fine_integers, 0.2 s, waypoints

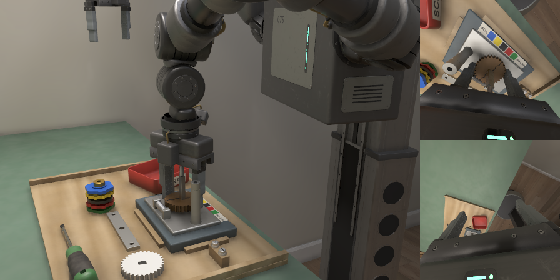R 530 -240 1168, 0 0 -100, -71 -70 0, 110. L 445 217 907, 0 0 -100, -60 80 0, 63. Camera 589 906 1239, -26 -92 -30, -96 27 0
53003,-24010,116827,-28946,12114,23,11000,44466,21653,90717,9947,-29789,29,6257

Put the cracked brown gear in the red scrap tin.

52948,-24023,116850,-28944,12118,19,11000,44458,21629,98113,9956,-29817,77,5262
